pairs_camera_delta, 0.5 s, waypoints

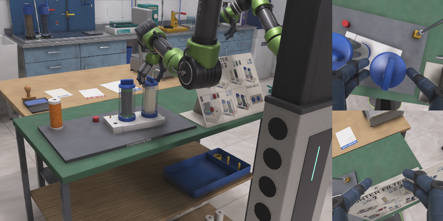R 245 -344 1541, -22 55 80, 94 -8 32, 55, tips 0 -37 145, 12 35 146, -12 35 146. L -65 -123 1403, -23 81 54, 74 -22 64, 67, tips 0 43 145, 12 -41 147, -12 -40 146. Base. Camera 605, 4 -93 -37

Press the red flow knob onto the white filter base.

R: position x=+0 y=+0 z=+0 grip=+1 thumb thumb_x=+0 thumb_y=-1 thumb_z=+0 index index_x=+0 index_y=+0 index_z=+0 middle middle_x=+0 middle_y=+0 middle_z=+0 | L: position x=-79 y=-58 z=-31 rotation rx=-1.2 ry=-11.3 rz=-10.2 grip=+9 thumb thumb_x=+0 thumb_y=+4 thumb_z=+0 index index_x=+0 index_y=-5 index_z=+0 middle middle_x=+0 middle_y=-5 middle_z=+0 | base forward=+0 left=+0 turn_left=+0.0
